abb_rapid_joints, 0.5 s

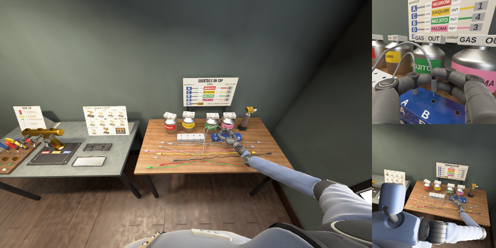R joints 24 48 -62 73 30 15 150, 905 -406 112, 93 38 -3, 38 -93 1, 4, tips 0 -16 158, 15 5 160, -15 15 161. Torso joints 932. Base. Camera 138 -15 971, 72 -5 -70, -8 -100 0
MoveAbsJ [24.1,48.3,-62.2,73.5,29.7,14.9,149.8], vmax, fine, tool0;
g_MoveTo 4.1;
Set_thumb [0.0,-16.3,157.8];
Set_index [15.2,5.1,160.1];
Set_middle [-15.2,15.4,160.6];
Set_torso [931.9];
Set_base [0.0,0.0,0.0];

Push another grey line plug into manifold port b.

MoveAbsJ [24.2,48.2,-62.5,73.5,30.0,14.3,149.9], vmax, fine, tool0;
g_MoveTo 0.0;
Set_thumb [0.0,-3.8,151.4];
Set_index [15.2,-5.4,153.6];
Set_middle [-15.2,2.9,154.2];
Set_torso [931.1];
Set_base [0.0,0.1,0.0];
